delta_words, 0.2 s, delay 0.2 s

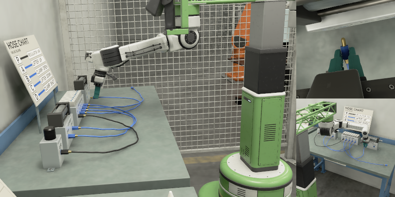R -325 451 1723, -25 97 -1, -6 0 100, 15. Base. Camera 503, -1 27 96, 100 4 0

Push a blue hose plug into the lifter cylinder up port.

R left 14 up 2 away 5 ccw 1 tipleft 1 close 15 B500500500
